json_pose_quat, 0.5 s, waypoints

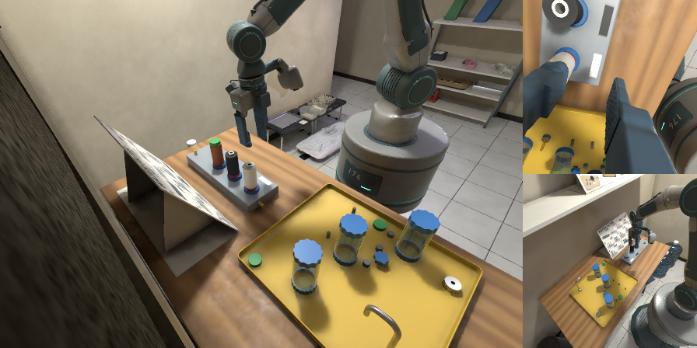R 469 -175 191, -9 2 -100, -100 -3 9, 43. Base. Camera 857 328 569, -47 -61 -64, -77 63 -4
{"arm": {"position": [0.469, -0.175, 0.191], "rotation": [0.025, 0.715, -0.697, -0.040], "gripper": 0.043}, "base": [0.000, 0.000, 0.000]}

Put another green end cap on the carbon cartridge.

{"arm": {"position": [0.395, 0.009, 0.140], "rotation": [0.037, 0.832, -0.552, -0.033]}}
